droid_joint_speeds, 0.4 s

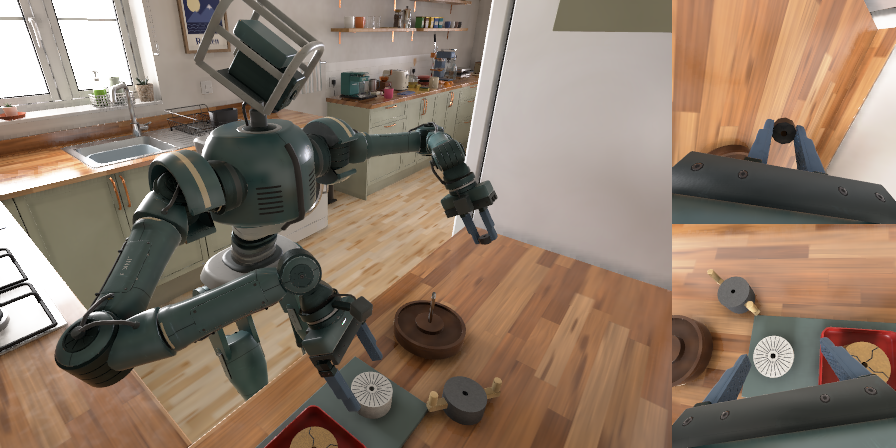R joints 57 51 -56 121 -126 82 43, 491 -181 92, 51 16 -84, 30 -95 0, 96. L joints 88 65 -79 122 -115 83 154, 489 277 161, 55 6 -83, 83 10 55, 29. Torso joints 426. Base. Camera 738 -527 596, -59 66 -47, 74 67 0

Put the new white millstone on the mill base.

[0.05, -0.09, -0.10, -0.03, 0.01, -0.08, -0.12, 0.12, 0.00, 0.00, 0.00, 0.00, 0.00, 0.00, 0.00, 1.00, 0.000, 0.000, 0.000, 0.000]
